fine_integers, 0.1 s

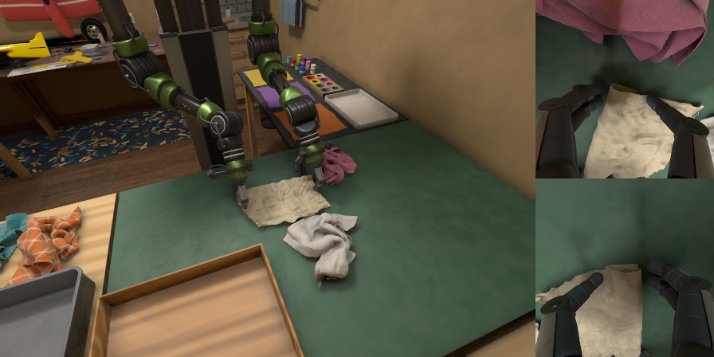R 458 3 17, 0 0 -100, -100 1 0, 59, tips 0 -39 146, 12 38 146, -12 38 146. L 470 236 17, 1 0 -100, 98 19 0, 60, tips 0 39 146, 12 -38 146, -12 -38 147. Base. Camera 985 -63 600, -69 21 -70, 32 95 -4
45809,304,1705,22128,-22268,-13,5948,0,-3873,14551,1152,3792,14631,-1152,3779,14635,46959,23623,1698,19966,24192,35,5982,0,3915,14565,1152,-3767,14643,-1152,-3786,14651,0,0,0

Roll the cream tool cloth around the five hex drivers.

45795,298,1655,22125,-22257,-23,5182,0,-3423,14551,1152,3342,14631,-1152,3329,14635,46972,23628,1696,19965,24193,35,5212,0,3465,14565,1151,-3317,14643,-1151,-3336,14651,5,25,2
